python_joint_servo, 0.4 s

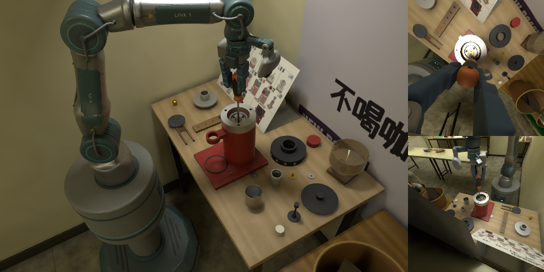R joints 13 8 89 0 82 134, 499 -109 377, 2 0 -100, 54 -84 1, 31. Torso joints 62. Base. Camera 206 -814 980, 15 67 -73, 94 -32 -10
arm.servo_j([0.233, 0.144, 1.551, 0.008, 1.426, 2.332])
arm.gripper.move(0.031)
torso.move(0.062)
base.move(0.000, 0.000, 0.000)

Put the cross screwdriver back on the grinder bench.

arm.servo_j([0.249, 0.209, 1.372, 0.004, 1.547, 2.154])
arm.gripper.move(0.021)
